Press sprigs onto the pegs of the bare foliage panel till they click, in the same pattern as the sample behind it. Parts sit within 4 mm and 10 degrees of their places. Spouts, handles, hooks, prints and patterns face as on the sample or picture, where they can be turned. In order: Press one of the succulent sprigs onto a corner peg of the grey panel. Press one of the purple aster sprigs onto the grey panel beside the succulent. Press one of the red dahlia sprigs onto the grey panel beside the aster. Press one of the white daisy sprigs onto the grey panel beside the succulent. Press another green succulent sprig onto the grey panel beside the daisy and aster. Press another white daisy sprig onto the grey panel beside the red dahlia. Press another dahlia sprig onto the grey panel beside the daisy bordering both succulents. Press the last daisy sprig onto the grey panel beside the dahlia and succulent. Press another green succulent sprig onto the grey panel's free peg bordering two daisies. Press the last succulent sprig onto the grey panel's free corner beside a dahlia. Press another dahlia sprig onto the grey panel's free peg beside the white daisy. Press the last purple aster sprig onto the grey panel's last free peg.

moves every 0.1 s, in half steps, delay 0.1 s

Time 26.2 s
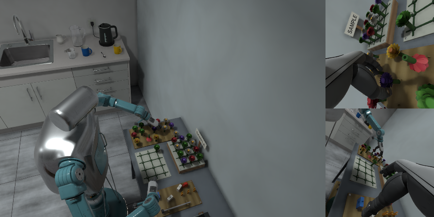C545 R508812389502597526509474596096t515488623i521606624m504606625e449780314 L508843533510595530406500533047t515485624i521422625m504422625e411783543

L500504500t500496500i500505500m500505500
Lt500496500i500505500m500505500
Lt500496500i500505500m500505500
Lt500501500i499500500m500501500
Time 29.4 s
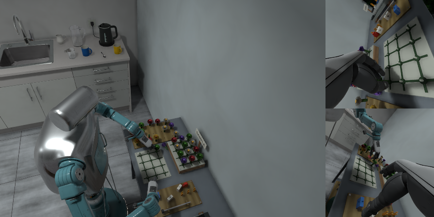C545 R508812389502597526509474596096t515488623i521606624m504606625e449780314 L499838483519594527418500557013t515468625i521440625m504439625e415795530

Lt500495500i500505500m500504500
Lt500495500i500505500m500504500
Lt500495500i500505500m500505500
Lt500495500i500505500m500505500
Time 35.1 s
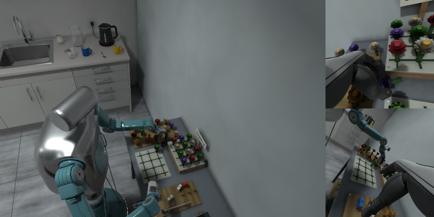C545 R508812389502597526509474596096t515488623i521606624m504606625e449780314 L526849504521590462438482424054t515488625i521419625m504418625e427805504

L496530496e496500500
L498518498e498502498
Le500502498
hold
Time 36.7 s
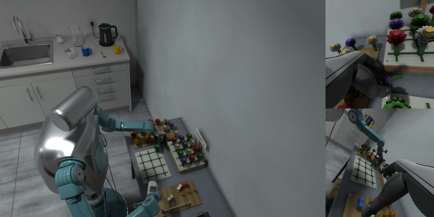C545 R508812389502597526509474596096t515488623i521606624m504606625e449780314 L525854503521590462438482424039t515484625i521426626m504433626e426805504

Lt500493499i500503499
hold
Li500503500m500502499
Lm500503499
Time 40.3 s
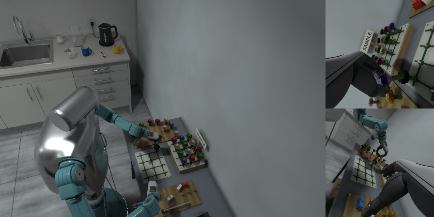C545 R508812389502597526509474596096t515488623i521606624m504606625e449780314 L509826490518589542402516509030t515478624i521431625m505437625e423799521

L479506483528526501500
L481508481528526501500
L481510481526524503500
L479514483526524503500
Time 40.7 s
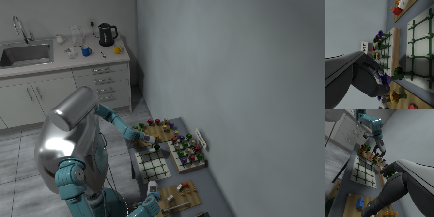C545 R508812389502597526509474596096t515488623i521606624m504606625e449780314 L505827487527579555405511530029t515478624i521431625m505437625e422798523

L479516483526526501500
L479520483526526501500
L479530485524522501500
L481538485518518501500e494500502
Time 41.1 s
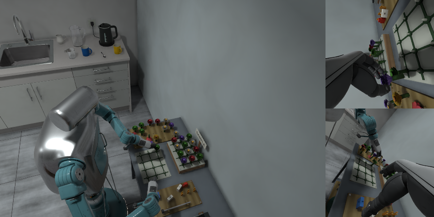C545 R508812389502597526509474596096t515488623i521606624m504606625e449780314 L500831484537568564413503548029t515478624i521431625m505437625e420798525

L488540490510510500500e496502498
L494534496
L496522498
hold
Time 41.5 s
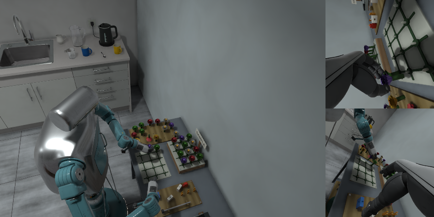C545 R508812389502597526509474596096t515488623i521606624m504606625e449780314 L498838482540565565415500552029t515478624i521431625m505437625e419799524

hold
hold
L500500498500500494500
L496504496501500480500
L494508492501500474500
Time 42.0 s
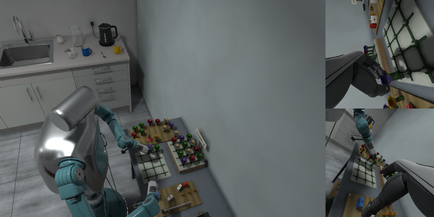C545 R508812389502597526509474596096t515488623i521606624m504606625e449780314 L499838482542563565415503552029t515478624i521431625m505437625e417799524

L496510494501500484500
L500510498
L500512500
L500512500
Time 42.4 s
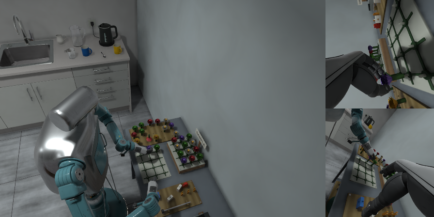C545 R508812389502597526509474596096t515488623i521606624m504606625e449780314 L498840481548558565415512552029t515478624i521431625m505437625e415800522

L500512500
L498512502
L500498500
hold
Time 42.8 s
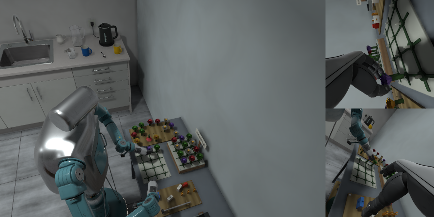C545 R508812389502597526509474596096t515488623i521606624m504606625e449780314 L498842481548558565415511552029t515478624i521431625m505437625e415801522

L502494500
hold
hold
hold
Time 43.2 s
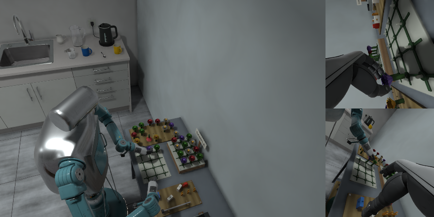C545 R508812389502597526509474596096t515488623i521606624m504606625e449780314 L498841481548559565415511552030t515479624i521430625m505437625e415801522

Lt500497500i500502500
Lt500499500i500501500m499500500
Lt500501500i500499500m500499500
Lt500501500i500499500m500498500
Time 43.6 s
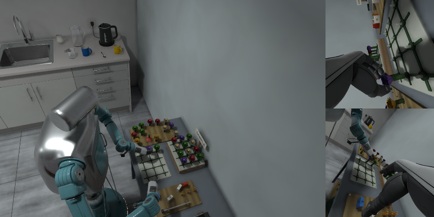C545 R508812389502597526509474596096t515488623i521606624m504606625e449780314 L498841481548559565415511552032t514480624i521429626m504437625e415801522

Lt500502500i500498500m501497500
Lt500503500i500497500m500497500
Lt500507500i500493500m500488500
Li500493500m500486500
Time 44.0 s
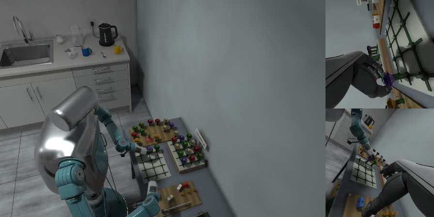C545 R508812389502597526509474596096t515488623i521606624m504606625e449780314 L498841481548559565415511552039t514483624i521425626m505432625e415801522

Lt501503500m500488500
hold
hold
hold
L500498500
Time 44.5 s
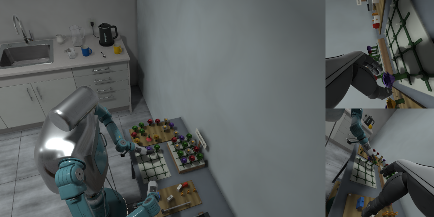C545 R508812389502597526509474596096t515488623i521606624m504606625e449780314 L498841481548559565415511552051t515486624i521420626m505420625e415801522

hold
L500500502498500502500
L502500504488500512500
L504500506477502521500
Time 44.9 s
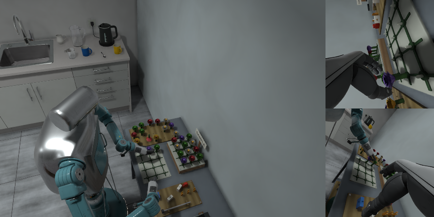C545 R508812389502597526509474596096t515488623i521606624m504606625e449780314 L498841481546563563415510552051t515486624i521420626m505420625e415800523

L504500506473502525500
L504502506475502525500
L506500506475502523500
L504500506473502525500
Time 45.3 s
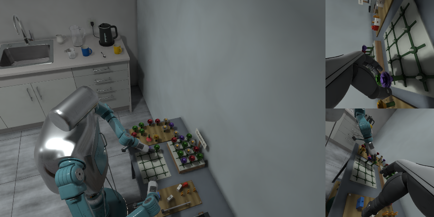C545 R508812389502597526509474596096t515488623i521606624m504606625e449780314 L499842482534581549415504552051t515486624i521420626m505420625e417796529

L504502506473502525500
L504502506477502521500
L504502504488502512500
L500502500496500504500
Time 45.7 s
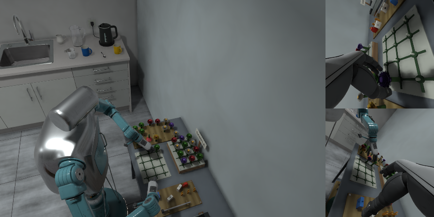C545 R508812389502597526509474596096t515488623i521606624m504606625e449780314 L499843483522591535415500553051t515486624i521420626m505420625e420792533

hold
Lt500495500i500504500m500503500
Lt500494500i500505500m500504500
Li500505500m500504500
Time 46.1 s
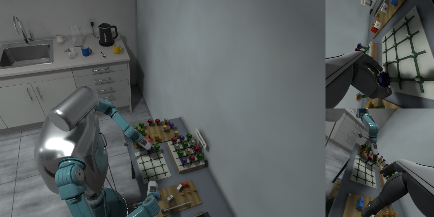C545 R508812389502597526509474596096t515488623i521606624m504606625e449780314 L499843483522591535415500552045t515483625i521423626m505422625e420792533

Lt500495500i500506500m500504500
Lt500501500i500501500m500504501
Lt500501500m500504501
Lm500505500
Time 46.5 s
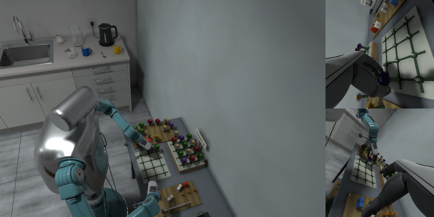C545 R508812389502597526509474596096t515488623i521606624m504606625e449780314 L499843483522591535415500552042t515483625i521425626m505427626e420792533

Lm500506500
Lt500497499i500502499m500501499
Lt501483497i500510498m500504498
Lt502471493i500518496m500508497
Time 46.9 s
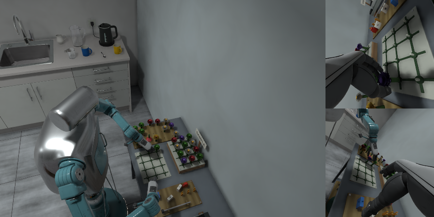C545 R508812389502597526509474596096t515488623i521606624m504606625e449780314 L499843483522591535415500552039t515482624i521427625m505429625e420792533

Lt503467491i499520495m500511497
Lt502477494i499515496m500509497
Lt502479495i499514497
hold
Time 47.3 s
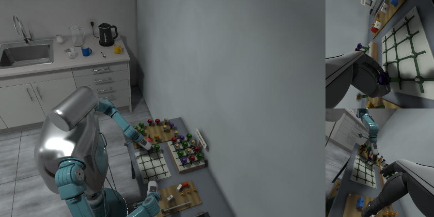C545 R508812389502597526509474596096t515488623i521606624m504606625e449780314 L499843483522591535415500552036t515480624i521428625m504430625e420792533

Lm500508498
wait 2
L500508500
L500514500
L500518500t501476493i499516496m501508497
L500520502t502472492i499518495m501509497
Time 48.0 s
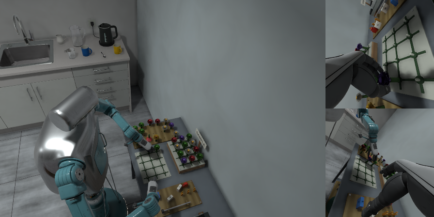C545 R508812389503597526509474596096t515488623i521606624m504606625e449780314 L499844483522591535415501552036t515481624i521428625m504430625e420792533

L500520502t503468491i500519495m501510497
L500514502i500519495
L500500504t504467490
L500490504
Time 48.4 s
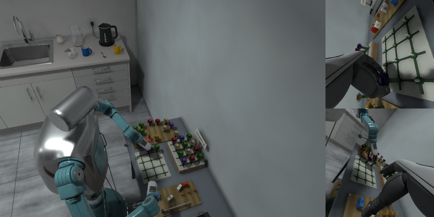C545 R508812389502597526509474596096t515488623i521606624m504606625e449780314 L499844482522591535415501552036t514481624i521429625m504431625e420792533

L500490502
Lt502472492i499518495m500509497
Lt502470491i499520494m500510496
hold
